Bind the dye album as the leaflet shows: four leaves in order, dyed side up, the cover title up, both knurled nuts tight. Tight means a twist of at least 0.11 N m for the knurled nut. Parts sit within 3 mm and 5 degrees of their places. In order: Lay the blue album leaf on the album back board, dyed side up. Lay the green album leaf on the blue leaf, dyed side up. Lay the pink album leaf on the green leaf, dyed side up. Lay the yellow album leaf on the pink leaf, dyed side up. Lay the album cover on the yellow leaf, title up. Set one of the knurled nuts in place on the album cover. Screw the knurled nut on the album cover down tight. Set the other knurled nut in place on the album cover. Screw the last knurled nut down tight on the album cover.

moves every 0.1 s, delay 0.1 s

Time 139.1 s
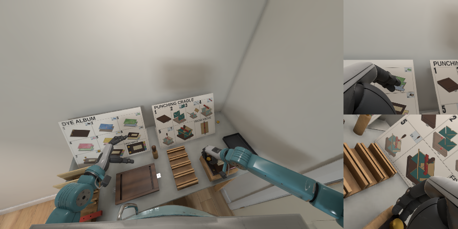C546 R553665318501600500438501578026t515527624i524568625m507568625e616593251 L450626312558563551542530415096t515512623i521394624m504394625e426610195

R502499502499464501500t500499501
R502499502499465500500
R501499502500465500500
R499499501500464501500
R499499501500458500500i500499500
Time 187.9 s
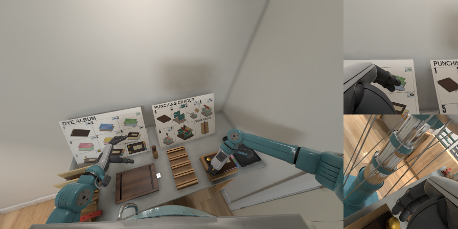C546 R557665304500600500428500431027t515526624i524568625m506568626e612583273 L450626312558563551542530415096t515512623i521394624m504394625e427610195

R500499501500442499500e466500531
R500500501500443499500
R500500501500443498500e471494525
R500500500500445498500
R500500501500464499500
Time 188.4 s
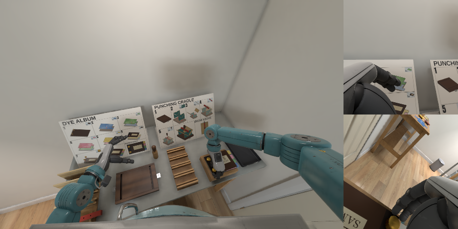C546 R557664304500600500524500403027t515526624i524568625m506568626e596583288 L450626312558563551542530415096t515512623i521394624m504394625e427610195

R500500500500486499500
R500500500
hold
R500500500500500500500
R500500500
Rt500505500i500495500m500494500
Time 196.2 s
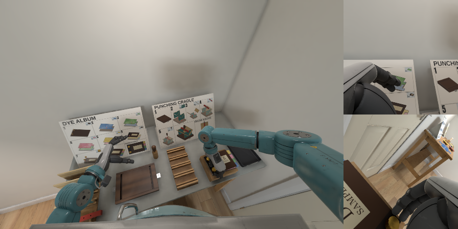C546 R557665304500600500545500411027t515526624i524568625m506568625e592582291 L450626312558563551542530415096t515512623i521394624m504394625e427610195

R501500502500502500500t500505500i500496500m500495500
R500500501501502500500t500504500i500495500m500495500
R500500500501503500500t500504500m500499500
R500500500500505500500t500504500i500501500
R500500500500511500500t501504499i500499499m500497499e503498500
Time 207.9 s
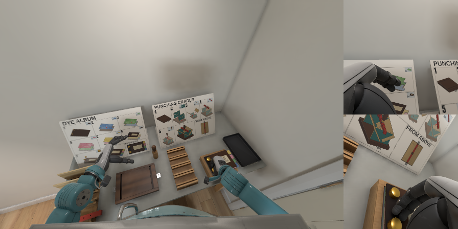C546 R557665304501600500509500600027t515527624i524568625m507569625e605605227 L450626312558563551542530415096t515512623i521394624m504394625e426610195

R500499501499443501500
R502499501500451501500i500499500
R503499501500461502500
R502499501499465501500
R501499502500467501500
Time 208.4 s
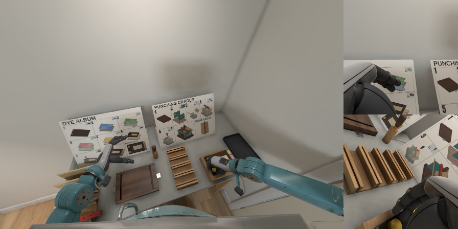C546 R557665303501600500426501567027t515526624i524568625m507568625e624583247 L450626312558563551542530415096t515512623i521394624m504394625e427610195

R501499502500468501500
R501499502499468500500
R499499502499466500500
R498500501500458501500e485506524
R499500501500448501500
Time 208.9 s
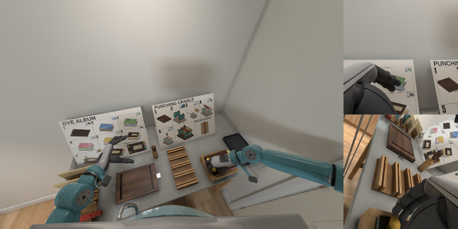C546 R558665304501600500401501513027t515526624i524567625m507568625e623578261 L450626312558563551542530415096t515512623i521394624m504394625e427610195

R499499501500443500500
R499499501500443500500
R499499500499443499500
R499500500499443499500e465503535
R499500501500443499500
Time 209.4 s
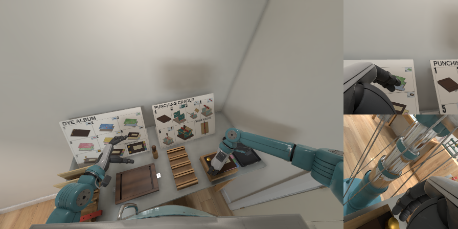C546 R557665304499600500444500417027t515526624i524567625m507568625e605583281 L450626312558563551542530415096t515512623i521394624m504394625e427610195

R500500501501443499500
R500500500500442499500e471495523
R500500500500445499500
R500500501501464499500
R500501500501486499500
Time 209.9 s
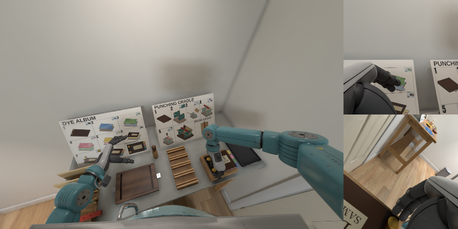C546 R557664304499600500533500406027t515526624i524567625m507568625e593581290 L450626312558563551542530415096t515512623i521394624m504394625e427610195

R500501500500497499500
hold
hold
R500500501500501500500t500501500i500499500m500498500
R501500501500502501500t500504500i500496500m500495500
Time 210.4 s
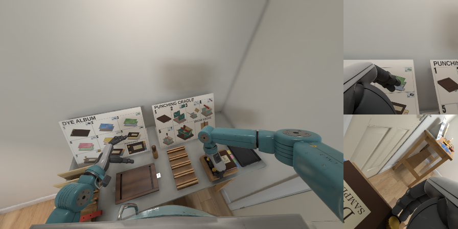C546 R557665304501600500545500411027t515526624i524567625m507568625e592581291 L450626312558563551542530415096t515512623i521394624m504394625e427610195

hold
R501500500500502500500t500504500i500496500m500495500
Rt500503500i500496500m500495500
R500500501500503500500t500503500i500496500m499500500
R500500501501505500500t500504500i500501500m500501500
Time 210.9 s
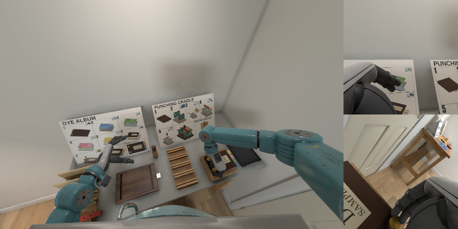C546 R557664304500600500542500409016t515531624i524563625m507562626e592581291 L450626312558563551542530415096t515512623i521394624m504394625e427610195

R500501500500509500500t500506498i499498499m500496498
R500501500500517500500t501511496i499494498m500492497
R500500500500524500500t501512496i499492498m500491497
R500500500500528500500e511499494
R500500500500528500500
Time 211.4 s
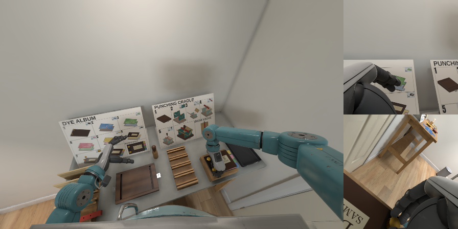C546 R558665305500600500519500402013t514533624i524562625m507561625e595582289 L450626312558563551542530415096t515512623i521394624m504394625e427610195

R500500500500528500500t504512496
R500500500500527500500m499493497
R500500500500517500500t505515496i498493498m499492497
Rt506517494i498492497m499491496
Rt506518494m499490496
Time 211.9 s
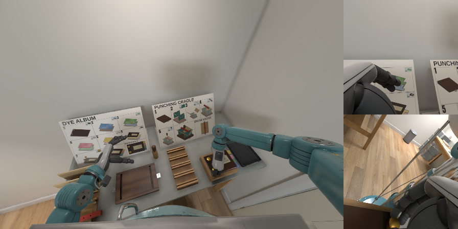C546 R557665305500600500474500403013t513533623i524561625m506561625e601582285 L450626312558563551542530415096t515512623i521394624m504394625e426610195

Ri498491497
Rt505513496i498493498m500493497
R500500500500498500500t502505499i499498499m500498499
R500500500500496500500t500499500i500501500m500501500
R500500500500494500500t500499500i500501500m500502500
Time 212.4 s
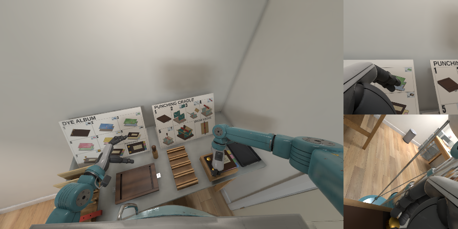C546 R558665305500600500476500403014t513532624i524562625m506561625e601582285 L450626312558563551542530415096t515512623i521394624m504394625e427610195

R500498500500493500500t500498500i500502500m500502500
R500490500500499500500t500498500i500502500m500503500
R500480501500507500500t501494500i500506500m500507500
R504478504500518500500t501489500i500511500m500512500
R507481506500528500500t502485500i500514500m500514500
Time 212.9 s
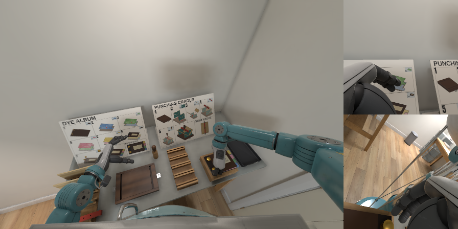C546 R558658305501600500469500405028t513526624i524569625m506569625e604579284 L450626312558563551542530415096t515512623i521394624m504394625e427610195

R509485508500538501500e527488482
R511486509500543501500e529487478
R512487510500545500500e529487474
R511488510500545501500e528486472
R512487511501544502500
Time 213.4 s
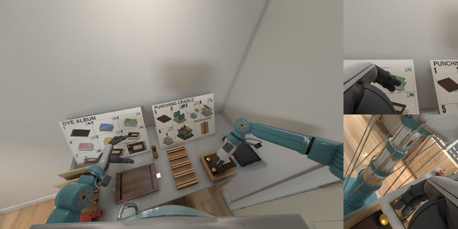C546 R564651310500600500412500453049t515515624i524579625m506579625e619573272 L450626312558563551542530415096t515512623i521394624m504394625e426610195

R513487511501544502500
R513486511501544503500
R513486511502544503500
R514486511502543503500
R514486511503541504500
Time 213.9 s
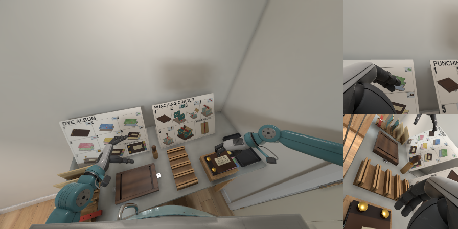C546 R571643316497600504405496532050t515514624i524579625m506579625e630563257 L450626312558563551542530415096t515512623i521394624m504394625e426610195

R512487510503535504500
R509489508503529504500
R508491507503526504500
R508491507503525504500
R510491508505524504500e502504485
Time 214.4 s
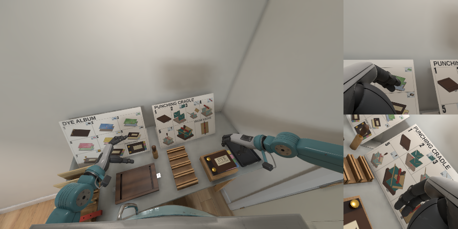C546 R575638321495599511433489573050t515514624i524579625m506579625e634558250 L450626312558563551542530415096t515512623i521394624m504394625e426610195

R512491509507524504500e502506483
R513491510508525504500
R514490512511525505500
R516490514515524505500
R518491515520521505500e497519485
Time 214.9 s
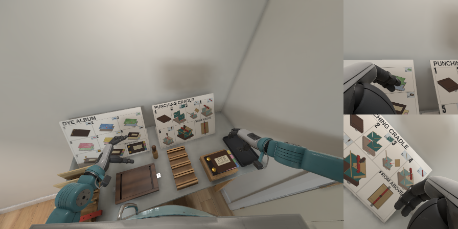C546 R582633327495596528472472592050t515514624i524579625m506579625e634560243 L450626312558563551542530415096t515512623i521394624m504394625e427610195

R519492516525518504500
R522494517529516504500
R524494519532515503500
R519497514525512502500e477547479
R509500506513506501500
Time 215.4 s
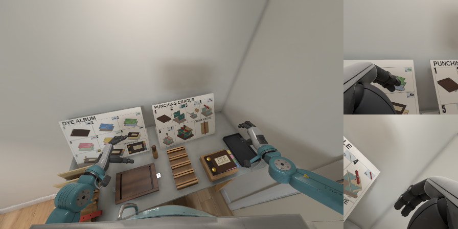C546 R593628337503572570502430572050t515514624i524579625m506579625e629577232 L450626312558563551542530415096t515512623i521394624m504394625e426610195

hold
hold
hold
hold
hold
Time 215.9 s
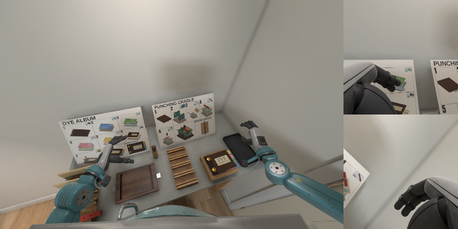C546 R595627338504567574504426567050t515514624i524579625m506579625e626583230 L450626312558563551542530415096t515512623i521394624m504394625e427610195

hold
hold
hold
hold
hold
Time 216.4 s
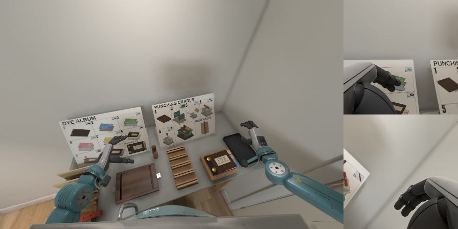C546 R595627338504567574504426567050t515514624i524579625m506579625e626583230 L450626312558563551542530415096t515512623i521394624m504394625e427610195

done
